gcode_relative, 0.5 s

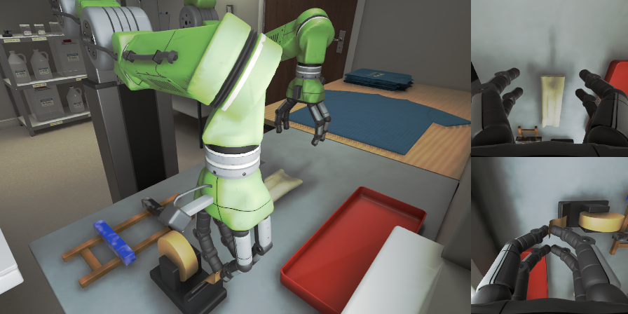R 666 -270 122, 0 0 -100, -100 -1 0, 0, tips 19 -6 148, 18 9 148, -18 9 147, -18 -5 147. L 498 166 125, 0 0 -100, 100 1 0, 95, tips 19 55 146, 18 -56 146, -18 -55 147, -18 55 146. Base. Camera 849 -459 425, -60 64 -48, 72 69 1

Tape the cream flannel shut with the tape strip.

T1 G91 G1 X-18.2 Y-0.4 Z9.1
T1 M100 (thumb) 0.0 2.4 -1.4
T1 M100 (index) 0.0 -3.9 -1.4
T1 M100 (middle) 0.0 -5.3 -1.4
T1 M100 (ring) 0.0 3.7 -1.9
T2 G91 G1 X0.0 Y0.0 Z0.0 A0.0 B0.0 C0.0 S95.0
